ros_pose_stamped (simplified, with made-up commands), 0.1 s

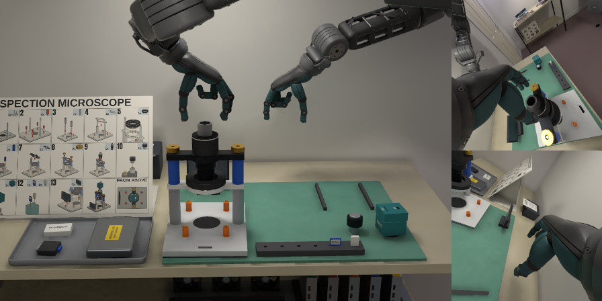R 458 -149 198, 0 0 -100, 91 42 0, 54, tips 15 -1 124, 15 94 125, 6 43 74, -10 41 66. L 443 180 286, -1 1 -100, 66 75 0, 70, tips 15 -4 125, 24 -89 126, 6 -89 126, -10 -40 66. Base. Camera -452 1187 701, 60 -72 -35, -77 -64 -1
right_pose: {position: {x: 0.4578, y: -0.1490, z: 0.1977}, orientation: {x: 0.537, y: 0.844, z: 0.002, w: 0.001}}
right_gripper: {position: 0.0543}
right_thumb: {thumb_x: 0.0148, thumb_y: -0.0007, thumb_z: 0.1244}
right_index: {index_x: 0.0150, index_y: 0.0940, index_z: 0.1253}
right_middle: {middle_x: 0.0060, middle_y: 0.0431, middle_z: 0.0737}
right_ring: {ring_x: -0.0098, ring_y: 0.0408, ring_z: 0.0658}
left_pose: {position: {x: 0.4432, y: 0.1799, z: 0.2859}, orientation: {x: -0.356, y: -0.935, z: -0.002, w: 0.004}}
left_gripper: {position: 0.0695}
left_thumb: {thumb_x: 0.0146, thumb_y: -0.0042, thumb_z: 0.1245}
left_index: {index_x: 0.0238, index_y: -0.0888, index_z: 0.1259}
left_middle: {middle_x: 0.0059, middle_y: -0.0888, middle_z: 0.1257}
left_ring: {ring_x: -0.0099, ring_y: -0.0404, ring_z: 0.0660}
base: {forward: 0.0000, left: 0.0000, turn_left: 0.000}

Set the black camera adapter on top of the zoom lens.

right_pose: {position: {x: 0.4579, y: -0.1489, z: 0.1978}, orientation: {x: 0.537, y: 0.844, z: 0.002, w: 0.001}}
right_gripper: {position: 0.0544}
right_thumb: {thumb_x: 0.0148, thumb_y: -0.0015, thumb_z: 0.1243}
right_middle: {middle_x: 0.0060, middle_y: 0.0434, middle_z: 0.0734}
right_ring: {ring_x: -0.0098, ring_y: 0.0407, ring_z: 0.0653}
left_pose: {position: {x: 0.4366, y: 0.1745, z: 0.2884}, orientation: {x: -0.346, y: -0.938, z: -0.002, w: 0.004}}
left_gripper: {position: 0.0624}
left_thumb: {thumb_x: 0.0146, thumb_y: -0.0082, thumb_z: 0.1245}
left_index: {index_x: 0.0238, index_y: -0.0858, index_z: 0.1259}
left_middle: {middle_x: 0.0059, middle_y: -0.0838, middle_z: 0.1257}
left_ring: {ring_x: -0.0099, ring_y: -0.0404, ring_z: 0.0661}
